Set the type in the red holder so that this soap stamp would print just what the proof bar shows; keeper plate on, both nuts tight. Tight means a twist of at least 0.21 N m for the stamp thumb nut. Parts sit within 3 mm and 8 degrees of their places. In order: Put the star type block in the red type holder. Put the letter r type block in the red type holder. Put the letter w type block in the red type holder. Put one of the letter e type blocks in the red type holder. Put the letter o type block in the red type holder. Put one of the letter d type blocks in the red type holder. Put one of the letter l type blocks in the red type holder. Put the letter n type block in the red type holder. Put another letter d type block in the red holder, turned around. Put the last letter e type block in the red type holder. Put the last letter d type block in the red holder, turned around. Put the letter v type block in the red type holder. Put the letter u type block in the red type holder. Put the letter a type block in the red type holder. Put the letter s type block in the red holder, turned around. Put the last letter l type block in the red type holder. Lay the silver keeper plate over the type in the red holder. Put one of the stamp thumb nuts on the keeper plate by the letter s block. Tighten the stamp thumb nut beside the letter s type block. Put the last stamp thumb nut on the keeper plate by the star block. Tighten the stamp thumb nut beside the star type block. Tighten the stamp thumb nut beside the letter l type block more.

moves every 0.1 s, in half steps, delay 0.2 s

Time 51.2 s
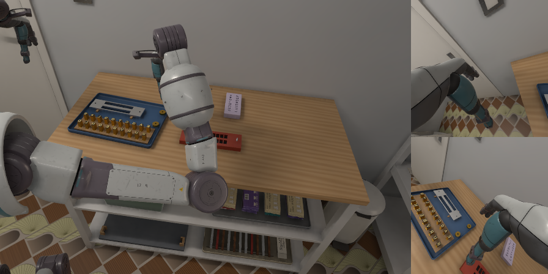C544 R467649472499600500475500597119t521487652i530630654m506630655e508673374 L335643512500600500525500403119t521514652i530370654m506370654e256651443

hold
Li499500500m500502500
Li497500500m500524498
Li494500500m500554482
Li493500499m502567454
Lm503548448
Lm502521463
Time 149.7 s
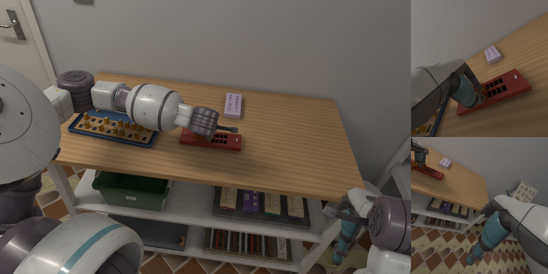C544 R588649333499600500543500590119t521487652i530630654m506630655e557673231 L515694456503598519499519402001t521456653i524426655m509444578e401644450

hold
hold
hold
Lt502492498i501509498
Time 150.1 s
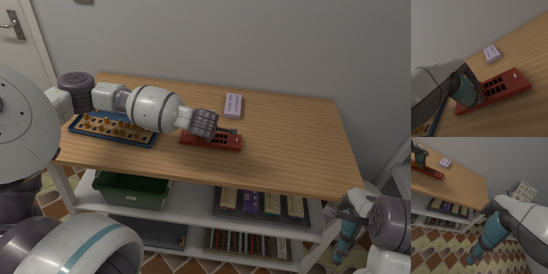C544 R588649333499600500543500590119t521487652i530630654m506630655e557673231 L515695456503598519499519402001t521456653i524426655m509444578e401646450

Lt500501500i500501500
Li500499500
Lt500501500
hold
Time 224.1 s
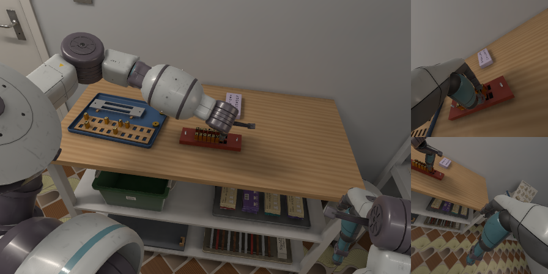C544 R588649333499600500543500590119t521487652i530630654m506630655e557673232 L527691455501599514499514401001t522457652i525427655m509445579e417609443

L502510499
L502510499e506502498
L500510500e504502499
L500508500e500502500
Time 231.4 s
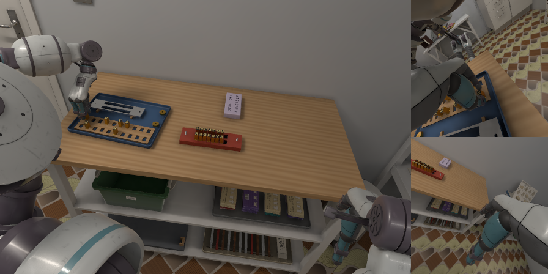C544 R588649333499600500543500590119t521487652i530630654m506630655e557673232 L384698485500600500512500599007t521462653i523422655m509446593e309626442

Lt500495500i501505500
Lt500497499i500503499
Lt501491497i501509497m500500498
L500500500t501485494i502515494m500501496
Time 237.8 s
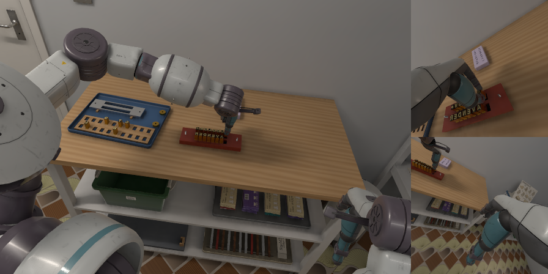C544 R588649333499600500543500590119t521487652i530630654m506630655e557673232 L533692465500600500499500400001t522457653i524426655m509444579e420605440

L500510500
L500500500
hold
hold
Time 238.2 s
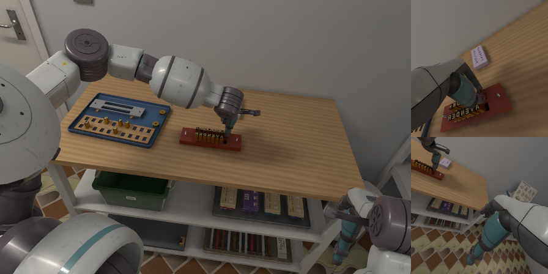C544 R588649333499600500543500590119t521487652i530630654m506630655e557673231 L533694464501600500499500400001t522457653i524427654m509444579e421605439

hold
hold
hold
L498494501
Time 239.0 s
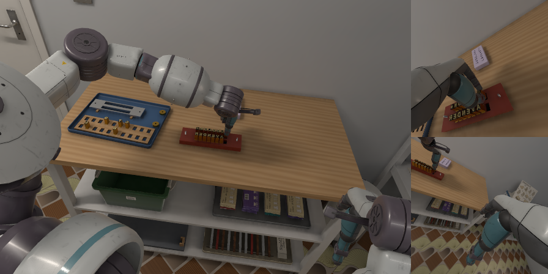C544 R588649333499600500543500590119t521487652i530630654m506630655e557673232 L533692465500600500499500400001t522457653i524426654m509444579e421605440

hold
L500500500499500498500
L500498500497500497500
L500500500497498497500
L500504500
L500510500499500498500
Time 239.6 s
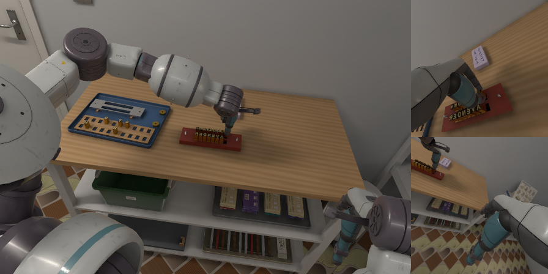C544 R588649333499600500543500590119t521487652i530630654m506630655e557673231 L533692464501600499499499400001t522457653i524426654m509444579e420605440

L500510500
L498510501t504483495
L498508501
L500508500
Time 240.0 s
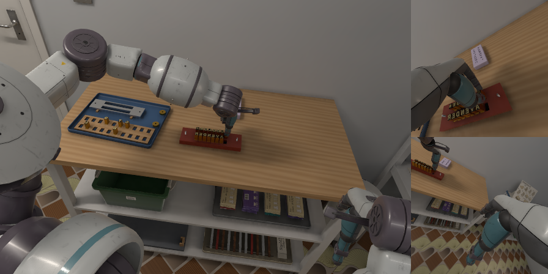C544 R588649333499600500543500590119t521487652i530630654m506630655e557673231 L533693464503600498499498400001t522457653i524426654m509444579e419606440

L500508500
L500506500
L500500500
hold
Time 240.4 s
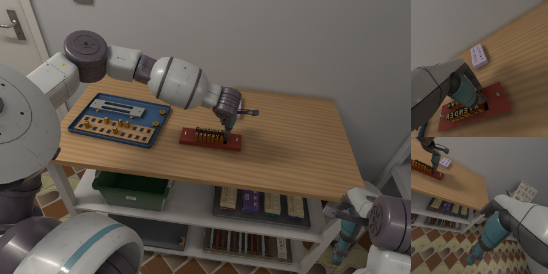C544 R588649333499600500543500590119t521487652i530630654m506630655e557673231 L533695464503600498499498400001t523457653i524426654m509444579e419607441

hold
hold
hold
hold
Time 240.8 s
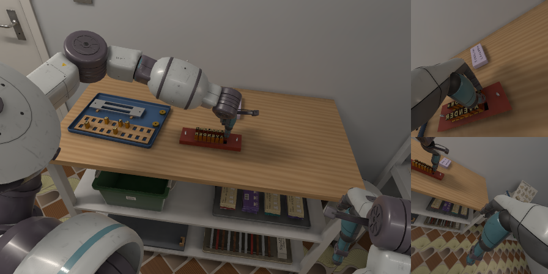C544 R588649333499600500543500590119t521487652i530630654m506630655e557673231 L533695464503600498499498400001t523457653i524426654m509444579e419607441

Lt502484495i502516495
Lt501492498i501508498
Lt501500500i501500500
Lt500501500i500499500
hold
Lt500501500i499499500
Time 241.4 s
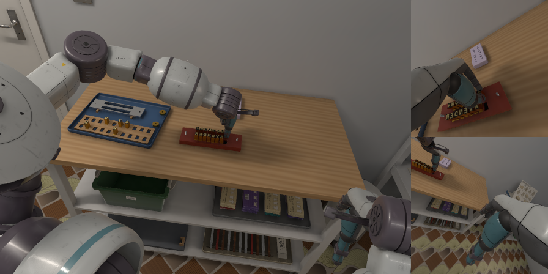C544 R588649333499600500543500590119t521487652i530630654m506630655e557673231 L533695464503600498499498400002t522458653i524426655m509444579e419607441

Li500499500
Lt500501499i500498499
hold
Lt500501500i500499500
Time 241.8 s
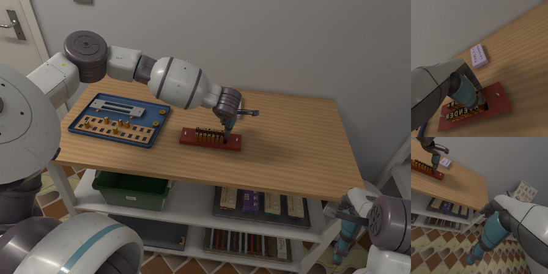C544 R588649333499600500543500590119t521487652i530630654m506630655e557673231 L533695464503600498499498400005t522460653i524424655m509444579e419607441

Li500501500
L500496500
L500488500i500501500m500501505
L500480500t500501500i500499501m500501508
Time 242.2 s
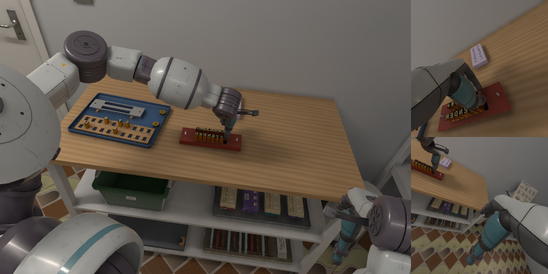C544 R588649333499600500543500590119t521487652i530630654m506630655e557673231 L533695464503600498499498400007t522461653i524423654m509444579e419607441

L500474500t499501500m500501505
L492470501m500500508
L479468501m500500507
L456472503e456474513
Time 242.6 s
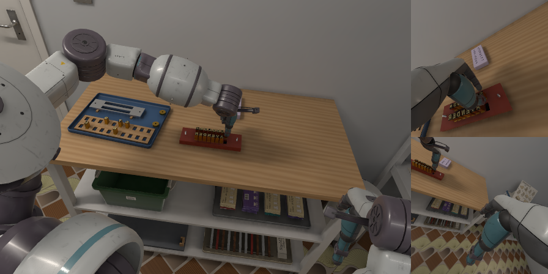C544 R588649333499600500543500590119t521487652i530630654m506630655e557673231 L533692464503600498499498400007t522461653i524422655m509446585e419606441

L431482503500502500500m499500503e435472521
L408490505e416472526
L393496504501502502500e406478527
L389498505499502503500i499500500e396478524
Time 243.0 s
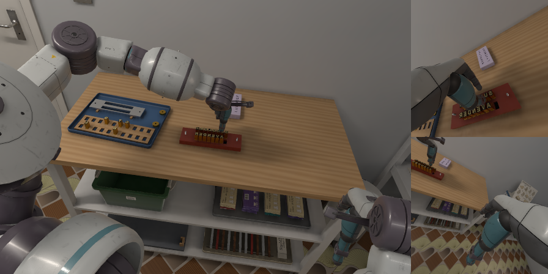C544 R588649333499600500543500590119t521487652i530630654m506630655e557673231 L525686465503600499499499400007t521462653i524422655m509446592e410601443

L388500506e393482521
L388502506499502503500e391486517
L389500505e392488513
L389502503499502503500e393492508
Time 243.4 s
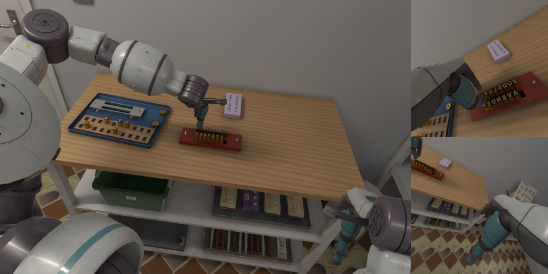C544 R588649333499600500543500590119t521487652i530630654m506630655e557673232 L503686466503600499497499400007t521462653i523422655m508446593e390596448

L389502503499504503500e391492503
L389500505e389496499
L388502506499502503500e387496493
L388500506499502503500e388500489
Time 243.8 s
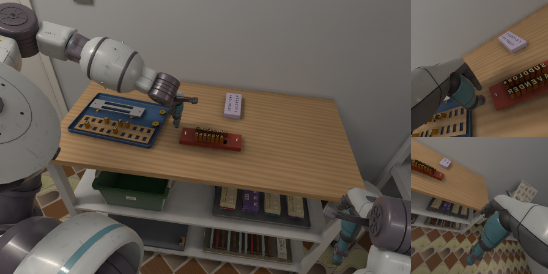C544 R588649333499600500543500590119t521487652i530630654m506630655e557673231 L480686467502600500495500400007t521462653i523422655m508446593e368594450

L389500505501504502500e386502483
L391500504e381516481
L389502505498502501500e376542478
L388502506499502503500e371544471
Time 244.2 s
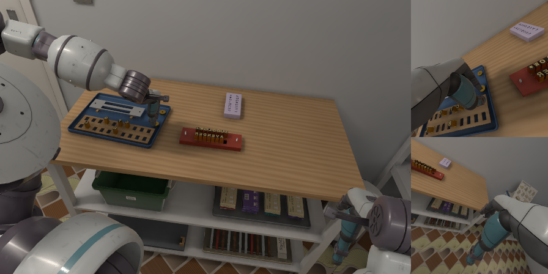C544 R588649333499600500543500590119t521487652i530630654m506630655e557673231 L457686468502600500493500400007t521462653i523422655m508446593e344594448

L388500506e376532461
L391500503501504502500e380534453
L391500504e378554448
L389502505
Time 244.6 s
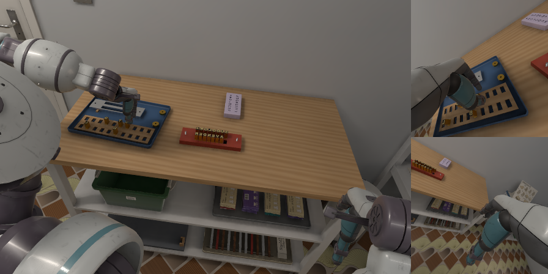C544 R588649333499600500543500590119t521487652i530630654m506630655e557673231 L434686469501600500491500400007t521462653i523422655m508446593e318602442

L388504506498502501500
L391504504
L393508504501502502500
L406518504
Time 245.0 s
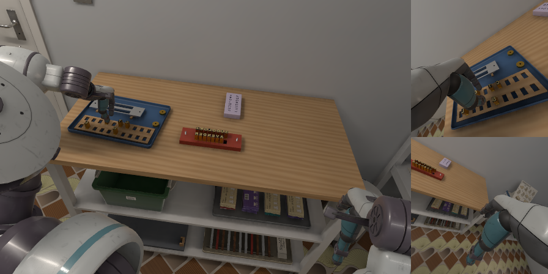C544 R588649333499600500543500590119t521487652i530630654m506630655e557673231 L412686470501600500489500401007t521462653i523422655m508446593e294612430

L425526503
L453530504
L477528502500500500500
L494520502
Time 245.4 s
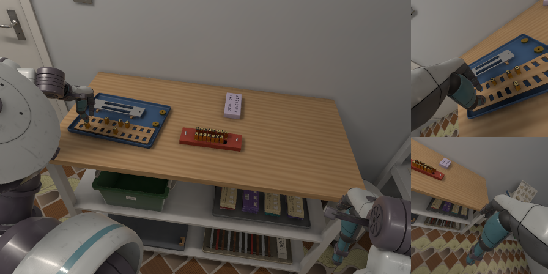C544 R588649333499600500543500590119t521487652i530630654m506630655e557673231 L392689471500600500488500401007t521462653i523422655m508446593e277621416

hold
hold
hold
L500508500t500501500i500499500
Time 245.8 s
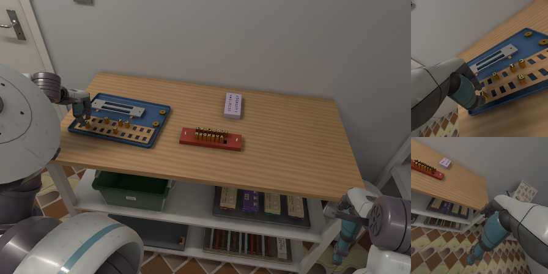C544 R588649333499600500543500590119t521487652i530630654m506630655e557673231 L389693472500600500488500401007t521462653i523422655m508446593e274624413

L500516500t500504500i500496500
L500522500
L500520500
L500514500
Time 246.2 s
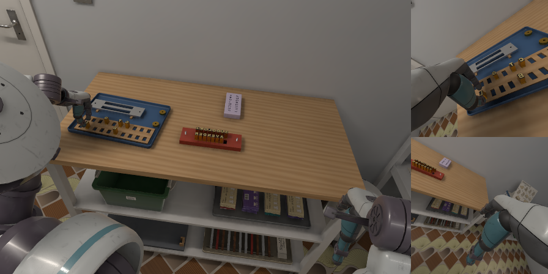C544 R588649333499600500543500590119t521487652i530630654m506630655e557673231 L389695472500600500488500401010t521464653i523420655m508446593e274624414

hold
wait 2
Lt500496500i500505500
Lt500494500i500506500
Li500507500
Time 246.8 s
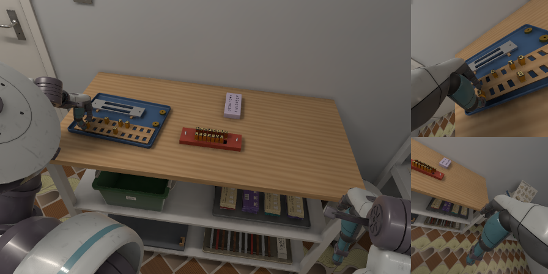C544 R588649333499600500543500590119t521487652i530630654m506630655e557673231 L389698472500600500488500401013t521466653i523419655m508446593e275624414

Lt500495500i501507500
Lt500496500i501507500
Lt500500499i500503499
Lt500494498i501509497m500500499
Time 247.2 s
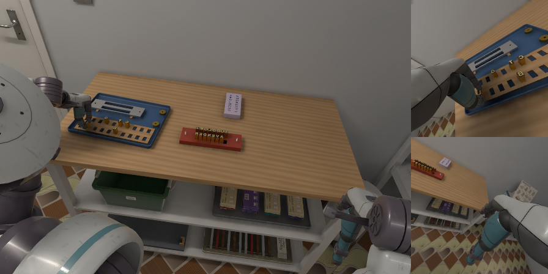C544 R588649333499600500543500590119t521487652i530630654m506630655e557673231 L389698472500600500488500401004t521460653i524425656m508446593e275624414

Lt501487496i502514495m501501496
Lt502482494i503518493
Lm500500496
L500496500t502482495m500500496
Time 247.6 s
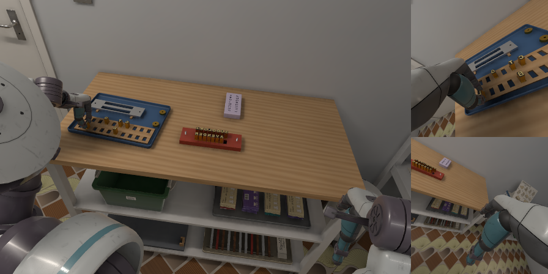C544 R588649333499600500543500590119t521487652i530630654m506630655e557673231 L389698472500600500488500401002t521460653i524428655m508446591e275624414

L500492500t502483495i503518494m500500496
L500484500m500500496
L500478500m500500496
L500472500
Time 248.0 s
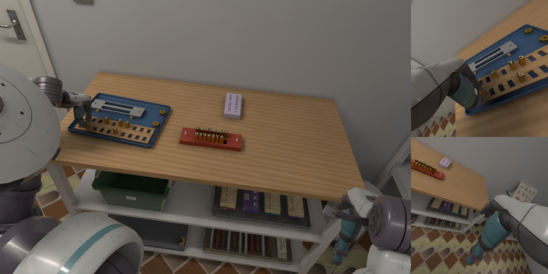C544 R588649333499600500543500590119t521487652i530630654m506630655e557673231 L389697472500600500488500401001t521458653i524428655m509446586e275624414

L499466498m500500496
L502458499
L508452497
L528454496m500498498
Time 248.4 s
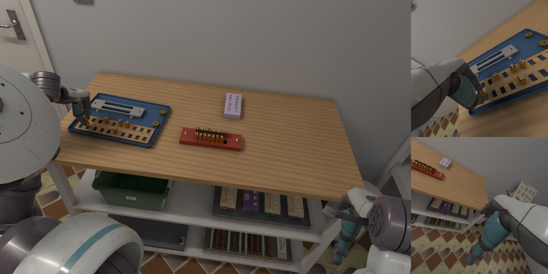C544 R588649333499600500543500590119t521487652i530630654m506630655e557673231 L389692472500600500488500401001t521458653i524428655m509446582e274624413

L559462494
L586476491503500501500e571458568
L604488489503498501500e590456581
L612494488e606456584
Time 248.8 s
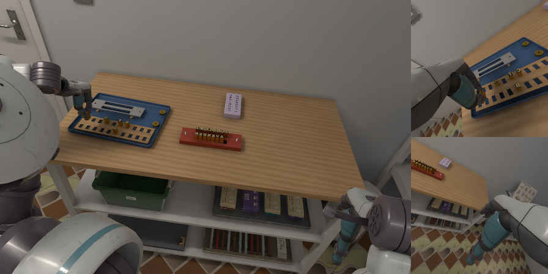C544 R587649333500600500543500590119t521487652i530630654m506630655e557673231 L395683471501600500488501401002t521458653i524428655m509445579e278620417

L614498487502498499500e608462578
L612498486504498499500e612468571
L612500486504498499500e618472564
L612498488504498499500e618478558
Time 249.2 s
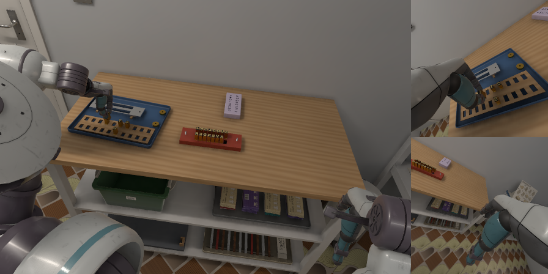C544 R588649333499600500543500590119t521487652i530630654m506630655e557673231 L417681468500600502489502401002t521458653i524428655m509444578e298612433

L612500488504498499500e622478550
L612500486504498499500e622486544
L612498486504498499500e625486536
L612500486504498499500e625492530
